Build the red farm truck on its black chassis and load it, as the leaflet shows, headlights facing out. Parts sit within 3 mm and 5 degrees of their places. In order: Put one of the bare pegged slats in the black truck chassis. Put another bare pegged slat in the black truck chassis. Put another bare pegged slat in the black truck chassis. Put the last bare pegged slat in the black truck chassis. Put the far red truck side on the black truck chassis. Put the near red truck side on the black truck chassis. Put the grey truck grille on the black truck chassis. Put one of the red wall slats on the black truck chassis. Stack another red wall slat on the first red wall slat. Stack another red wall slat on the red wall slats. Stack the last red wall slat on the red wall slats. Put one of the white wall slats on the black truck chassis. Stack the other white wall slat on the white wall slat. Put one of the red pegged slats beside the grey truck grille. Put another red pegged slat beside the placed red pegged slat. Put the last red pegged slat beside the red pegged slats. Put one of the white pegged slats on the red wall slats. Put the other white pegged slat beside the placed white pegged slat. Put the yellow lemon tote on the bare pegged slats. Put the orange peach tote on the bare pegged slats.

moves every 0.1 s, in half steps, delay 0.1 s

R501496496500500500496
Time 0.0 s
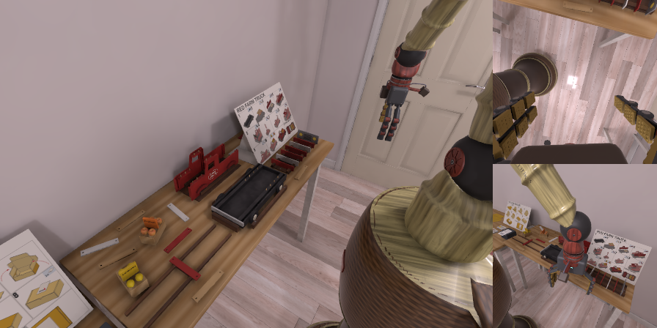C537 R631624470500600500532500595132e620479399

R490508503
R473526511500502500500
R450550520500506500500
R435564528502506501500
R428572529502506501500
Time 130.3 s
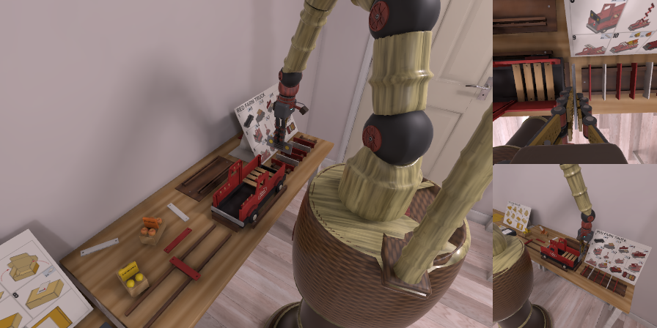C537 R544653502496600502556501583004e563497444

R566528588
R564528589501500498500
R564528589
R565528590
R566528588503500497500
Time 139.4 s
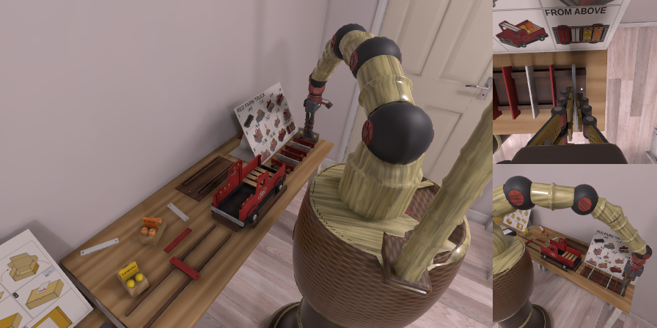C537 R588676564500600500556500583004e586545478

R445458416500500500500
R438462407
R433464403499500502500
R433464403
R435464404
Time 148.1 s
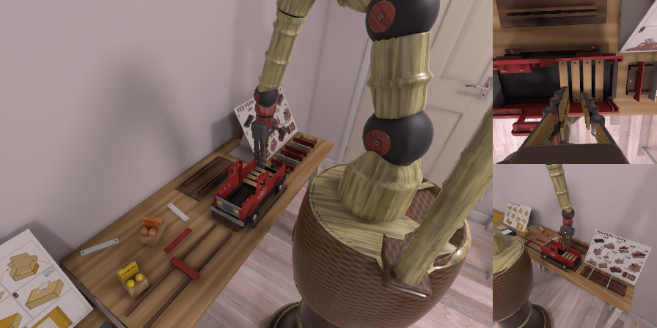C537 R524661473499600499556501583022e547498436

R568534588
R568536588
R567540586
R563554580
R557564572
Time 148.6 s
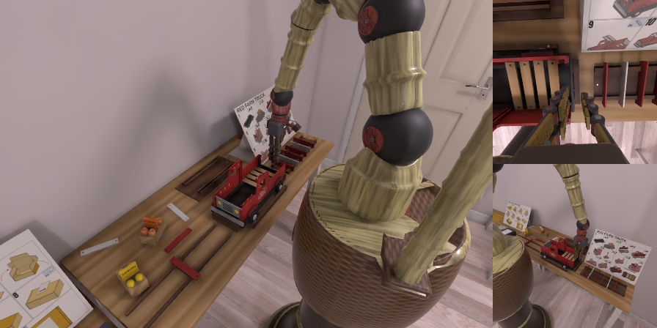C537 R540671495500600499556501583022e557510452

R545566557
R532558541
R518550521
R508544507
R501526498
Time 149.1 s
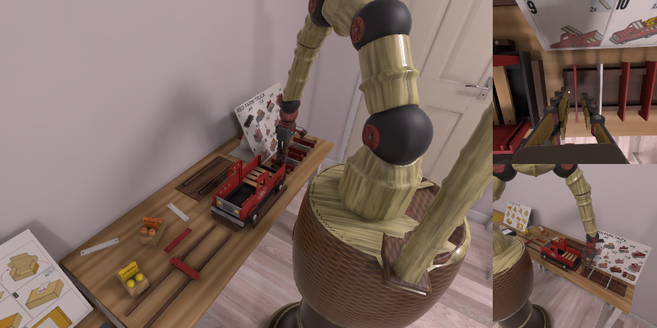C537 R549686507500600499556501583022e560524461

R499510496
hold
hold
hold
hold
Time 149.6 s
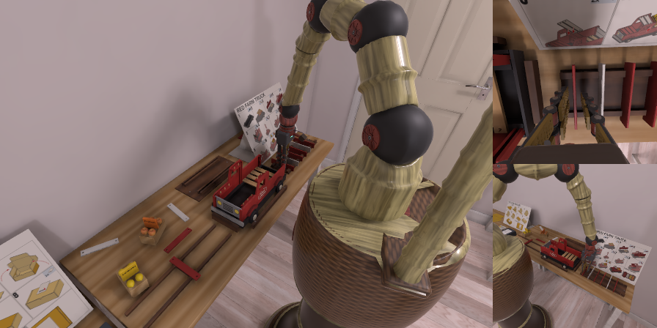C537 R549689507500600500556500583022e560526462

hold
R501496496
hold
hold
hold
R501496498500500500478
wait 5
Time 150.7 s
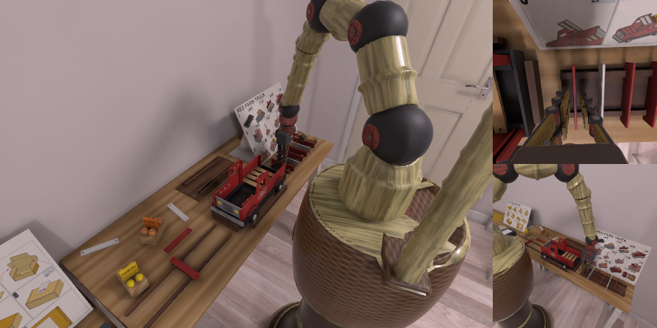C537 R549689507500600500556500583010e560526462

hold
hold
hold
hold
R501484496
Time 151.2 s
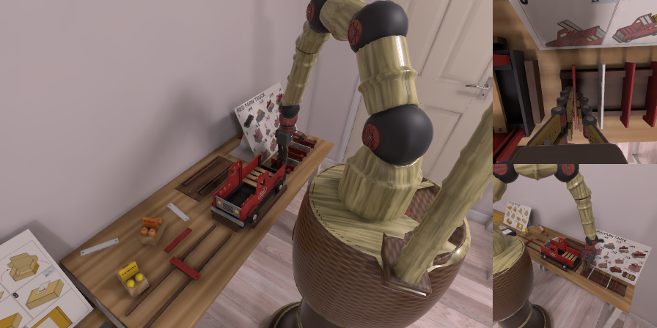C537 R549689507500600500556500583004e560526462

R501462496
R492440487
R478428467501500503500
R463422448
R455416437
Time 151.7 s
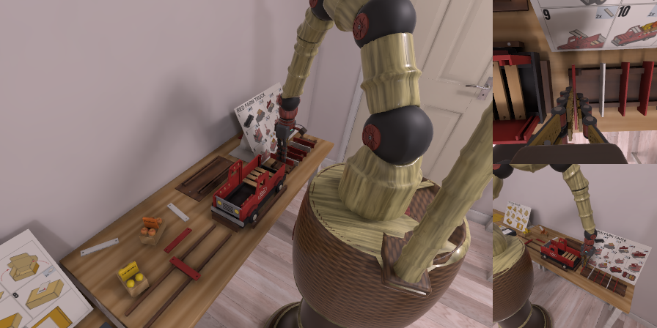C537 R545675501499600501556500583004e559513454

R449416430499500502500
R447420428501500503500
R445430423501500504500
R439440416
R436448411499500504500
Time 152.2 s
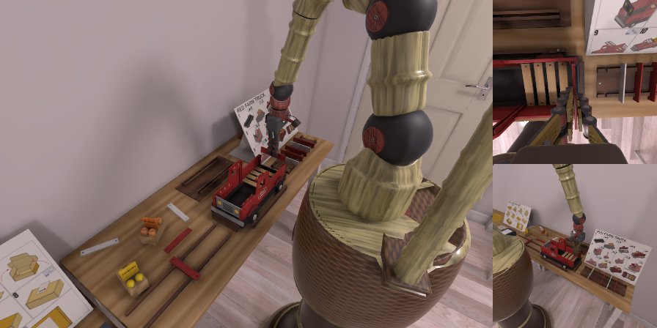C537 R531657483497600503556499583004e553495436

R433452410501500504500
R435452410
R436452411501498504500
R445464423
R459484443
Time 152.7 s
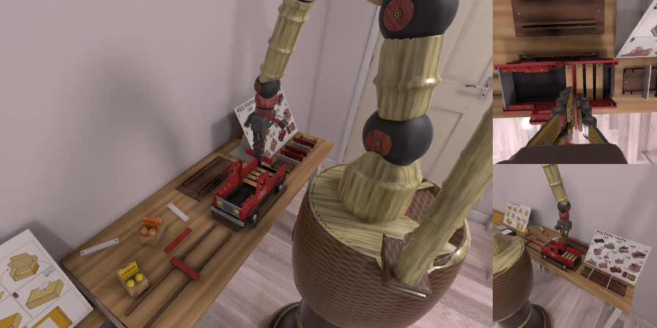C537 R515646461495600505556499583004e548485418

R477500468
R492504487
R499500497499500502500
hold
R503496497
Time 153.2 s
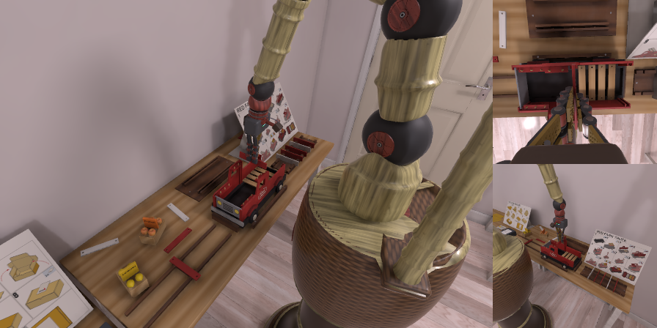C537 R511647458494600504556500583004e546485416

hold
hold
hold
R501498496
hold
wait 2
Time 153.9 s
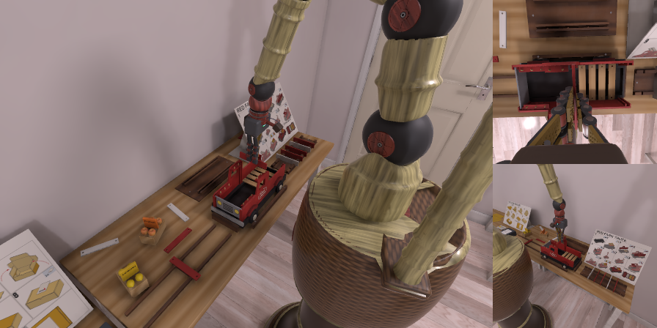C537 R512647457494600504556500583004e546485416

R501502496
R501508496
R503512497
R503510497
R504504495
R506500494
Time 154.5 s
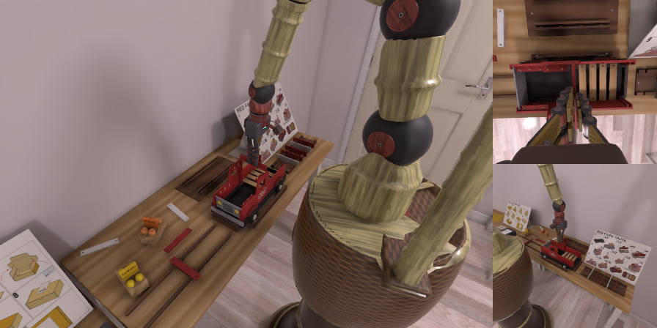C537 R512650457494600504556500583004e545487418

R506504496498500499500
R503510497497500497500
R497516501495500492500
R495520502495500490500
R496532501496500492500
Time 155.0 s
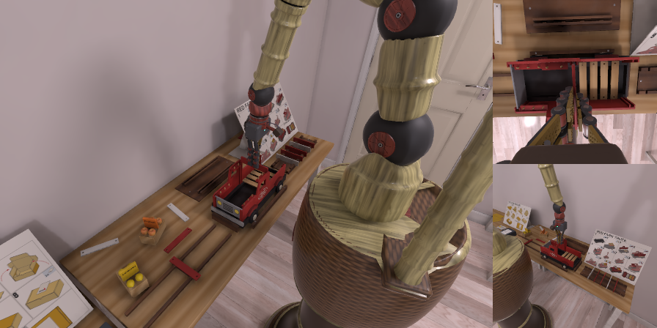C537 R512652457498600501556500583004e542490421

R499546497
R501558496
R503562497
R503564497
R501564496
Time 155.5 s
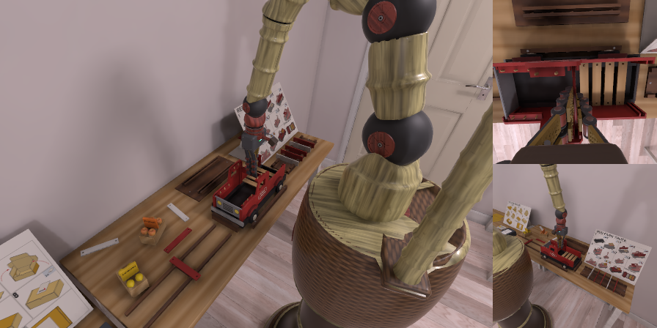C537 R512666457501600500556500583004e535501429

R501554498
R501544496
R501528498
R501518496
R501506498
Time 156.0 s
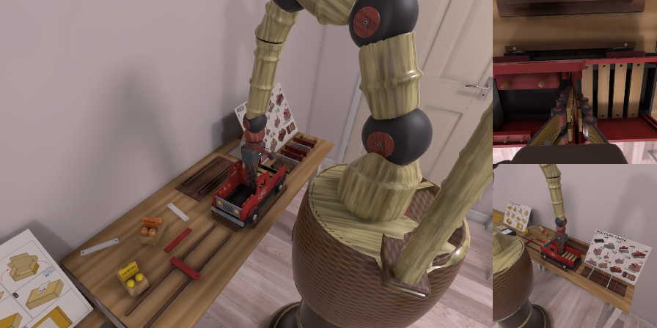C537 R511679457500600500556500583004e531510433

hold
R503500497
hold
hold
R503500497500500500516
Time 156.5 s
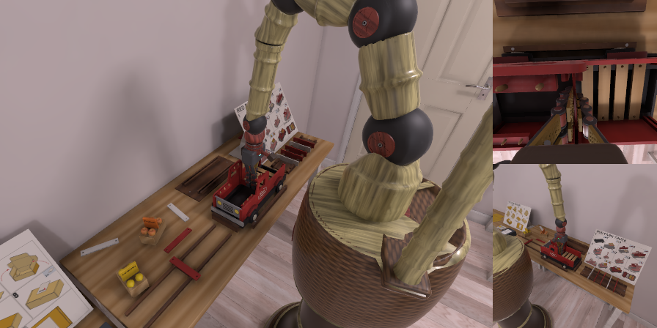C537 R511679457500600500556500583004e531510434

hold
hold
hold
hold
hold
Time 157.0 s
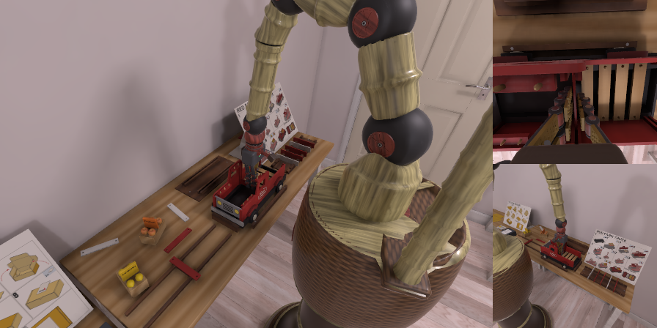C537 R512680457500600500556500583021e531510434

R501496496
hold
hold
hold
R501476498
R501452498
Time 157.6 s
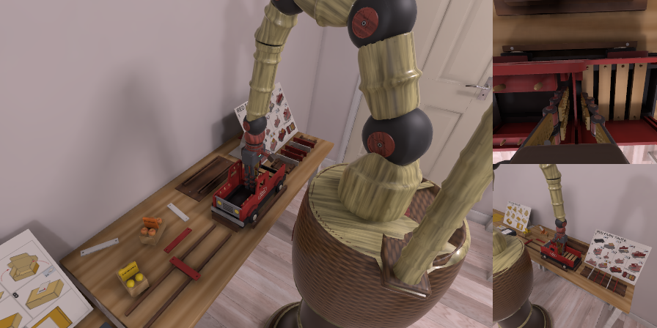C537 R512679457500600500556500583022e531509433

R501428498
R504418499
R512416513
R523428530
R540466555
